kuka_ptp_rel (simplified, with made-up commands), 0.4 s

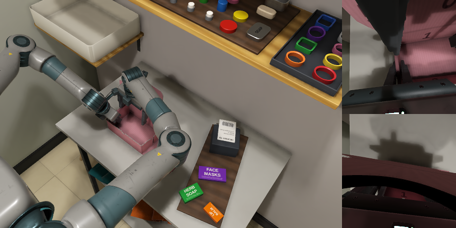R joints 84 8 -87 79 -97 84 -110, 657 74 94, 5 12 -99, 1 -99 -12, 125. L joints 88 33 -110 115 -127 72 -89, 625 147 22, 42 3 -91, -1 -100 -4, 15. Torso joints 680. Base. Camera 88 -530 1142, 51 35 -78, 62 -78 6

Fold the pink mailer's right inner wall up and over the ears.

R: PTP_REL {A1 1.46, A2 4.36, A3 0.76, A4 8.35, A5 0.55, A6 2.54, A7 13.98}
L: PTP_REL {A1 0.78, A2 -0.20, A3 0.49, A4 -0.03, A5 1.10, A6 0.42, A7 -0.40}
SET_base({forward 0.0, left -0.1, turn_left -0.04})
